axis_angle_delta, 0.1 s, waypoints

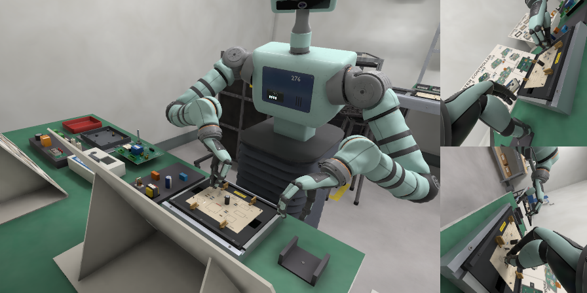R 513 35 54, 43 7 -90, 9 99 12, 0, tips 12 35 105, 14 45 106, 5 37 58. L 490 246 65, 42 -5 -91, -80 45 -40, 52, tips 13 -7 105, 17 -71 105, 3 -71 105. Camera 972 413 448, -70 -56 -43, -65 76 7

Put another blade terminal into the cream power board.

right position: 0.0 -0.1 -0.2; rotation: 0.92 0.30 0.26 0.9; thumb: 0.1 0.6 -0.2; index: 0.1 -0.6 -0.2; middle: 0.0 0.0 0.1
left position: 0.0 0.0 0.1; rotation: -0.35 -0.23 -0.91 0.6; gripper: 5.1; thumb: 0.0 0.0 0.0; index: 0.0 0.0 0.0; middle: 0.0 0.0 0.0
